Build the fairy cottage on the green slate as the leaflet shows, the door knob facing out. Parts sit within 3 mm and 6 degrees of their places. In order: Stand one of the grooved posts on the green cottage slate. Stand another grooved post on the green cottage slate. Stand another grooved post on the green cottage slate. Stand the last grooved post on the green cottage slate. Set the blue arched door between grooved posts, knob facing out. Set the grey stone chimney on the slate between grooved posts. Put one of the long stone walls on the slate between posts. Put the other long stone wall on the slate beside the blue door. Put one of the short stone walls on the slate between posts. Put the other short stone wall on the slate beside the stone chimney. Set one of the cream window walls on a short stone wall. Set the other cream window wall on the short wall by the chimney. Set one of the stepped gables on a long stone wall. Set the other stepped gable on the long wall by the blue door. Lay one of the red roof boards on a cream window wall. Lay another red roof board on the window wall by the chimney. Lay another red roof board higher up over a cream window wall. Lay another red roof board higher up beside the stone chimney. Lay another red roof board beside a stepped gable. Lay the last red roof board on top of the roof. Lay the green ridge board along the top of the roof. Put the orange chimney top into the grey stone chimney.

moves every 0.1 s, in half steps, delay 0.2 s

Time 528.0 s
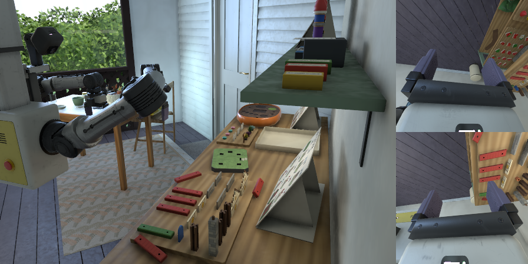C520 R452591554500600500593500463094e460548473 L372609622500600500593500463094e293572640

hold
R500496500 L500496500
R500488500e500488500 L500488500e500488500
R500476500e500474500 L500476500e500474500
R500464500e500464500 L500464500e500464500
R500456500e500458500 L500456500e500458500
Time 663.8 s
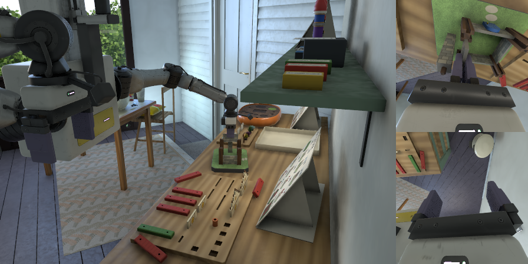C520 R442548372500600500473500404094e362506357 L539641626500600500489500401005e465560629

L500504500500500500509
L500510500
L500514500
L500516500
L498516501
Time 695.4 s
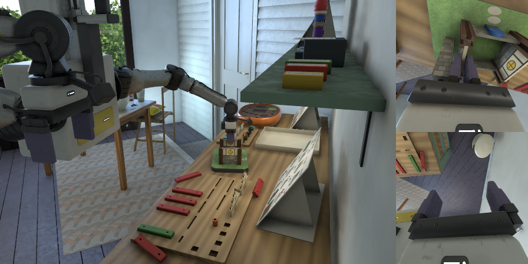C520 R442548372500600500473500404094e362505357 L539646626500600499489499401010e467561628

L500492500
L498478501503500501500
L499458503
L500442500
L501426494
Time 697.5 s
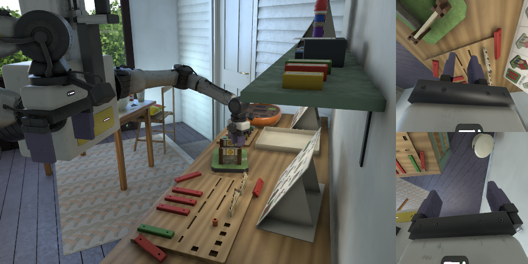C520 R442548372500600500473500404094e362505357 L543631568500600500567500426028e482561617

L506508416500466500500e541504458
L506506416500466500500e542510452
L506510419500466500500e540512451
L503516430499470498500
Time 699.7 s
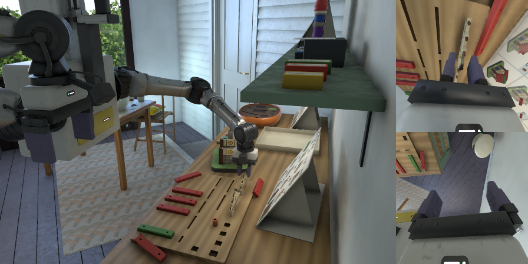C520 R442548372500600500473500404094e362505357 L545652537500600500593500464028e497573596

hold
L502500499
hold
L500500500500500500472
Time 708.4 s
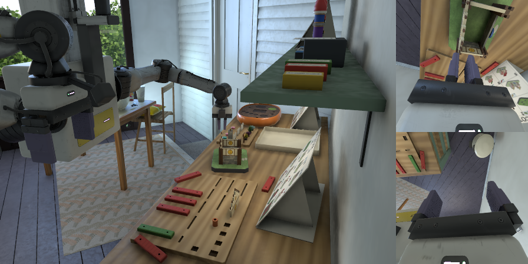C520 R442548372500600500473500404094e362506357 L527623600500600500599500487024e456555634

L505512393500506500500
L503512394500506500500
L503512394500508500500
L505512393500508500500
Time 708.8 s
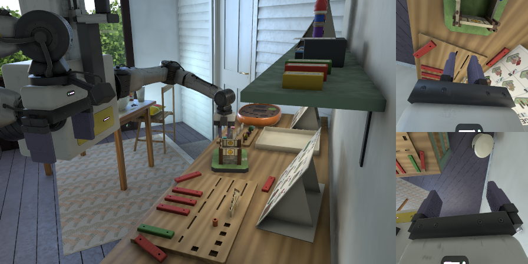C520 R442548372500600500473500404094e362505357 L528625577500600500598500481028e468557627

L505512393499508498500e566514451
L503512394497508499500e565510446
L504512396498506501500e564510442
L505512393500506500500
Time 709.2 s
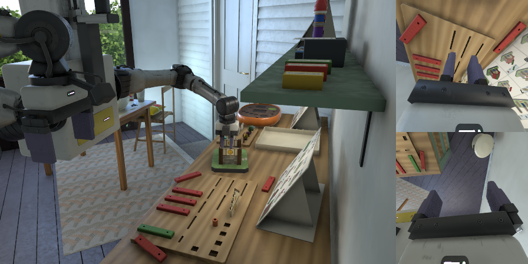C520 R442548372500600500473500404094e362505357 L529628556500600500597500476028e482560617

L505512393500508500500
L505512393500508500500
L503512394500508500500
L503512394500508500500e549514419
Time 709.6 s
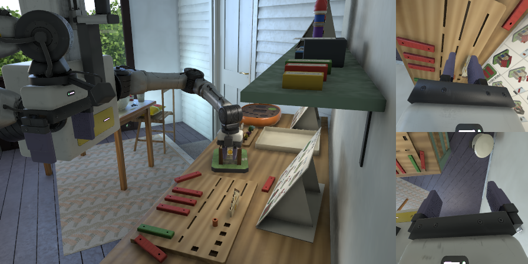C520 R442548372500600500473500404094e362505357 L530630532500600500596500471028e496564601

L504514396499506498500e545512414
L504518410499506498500
L502526428500506500500
L501530456
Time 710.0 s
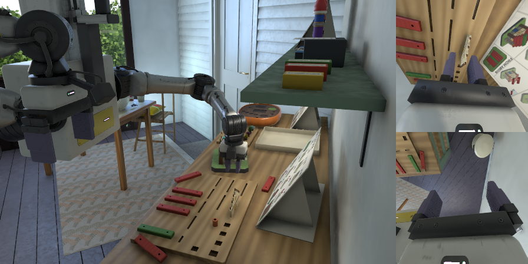C520 R442548372500600500473500404094e362505357 L531634507500600500594500465028e506568583

L501528480
L499520496
L500510500
hold
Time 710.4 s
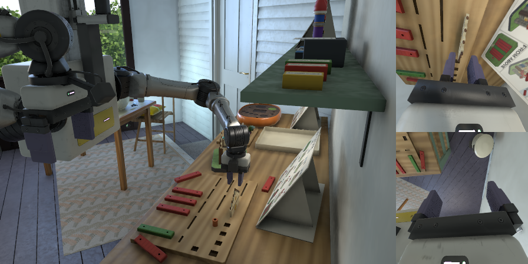C520 R442548372500600500473500404094e362505357 L531640501500600500593500464028e507572576

hold
hold
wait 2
L501510502
L501524502
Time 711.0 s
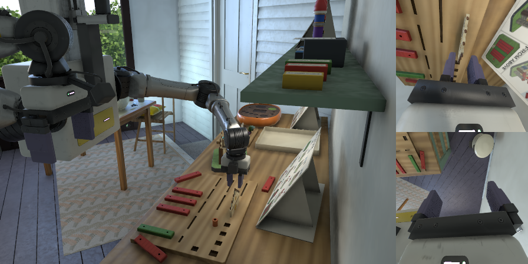C520 R442548372500600500473500404094e362506357 L531640501500600500593500464028e507572576

L498538501
L498546501
L500546500e498518489
L500540500e499514491
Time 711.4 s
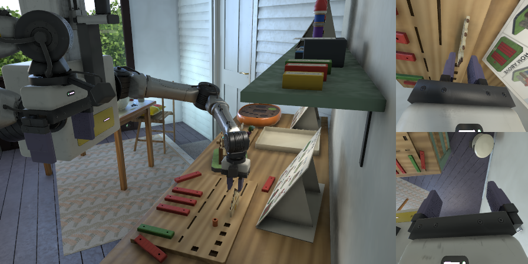C520 R442548372500600500473500404094e362506357 L531646501500600500593500464028e507576575

L500526500
L500512500
L502502499
hold
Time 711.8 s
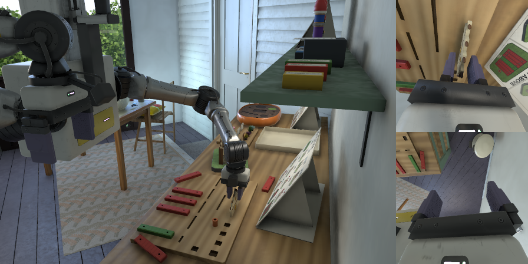C520 R442548372500600500473500404094e362506357 L531654501500600500593500464028e506578574

L500500500500500500472
hold
hold
hold
hold
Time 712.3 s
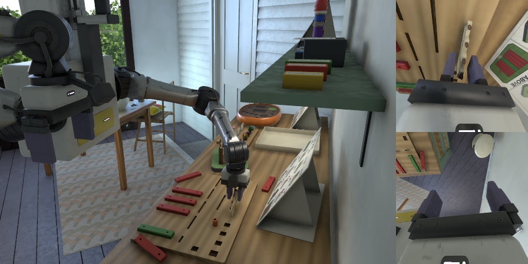C520 R442548372500600500473500404094e362506357 L531654501500600500593500464018e506578574

hold
hold
hold
hold
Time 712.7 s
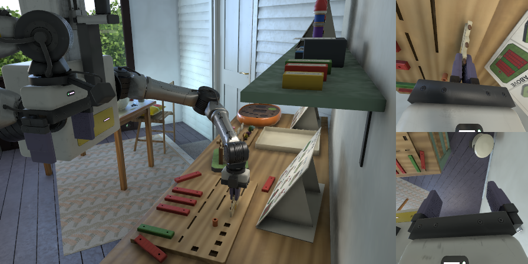C520 R442548372500600500473500404094e362506357 L531654501500600500593500464006e506578574

hold
L500490500
L500480500
L500464500
L499452503
L504450517
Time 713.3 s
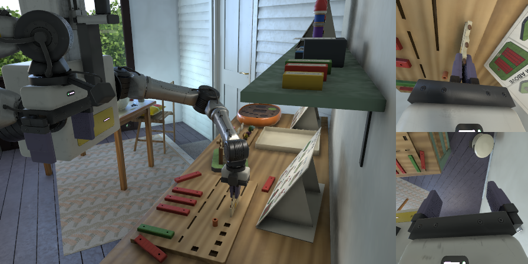C520 R442548372500600500473500404094e362506357 L531648501500600500593500464006e507576575

L506456534500498500500
L508466558500496500500e486472551
L512474579500494500500e478472563
L515478594500494500500e468476575
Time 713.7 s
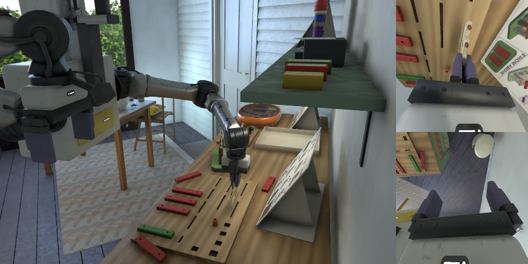C520 R442548372500600500473500404094e362505357 L532640509500600500594500465006e505571583

L517478600500494500500e462480576
L517476600501492502500e461480570
L517476600501492502500e458476567
L517476600500492500500
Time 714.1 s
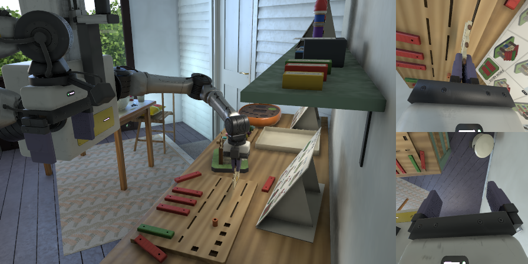C520 R442548372500600500473500404094e362505357 L535635530500600500596500470006e497566599

L515476601500492500500
L517476600500494500500
L517476600500494500500
L517476600500492500500
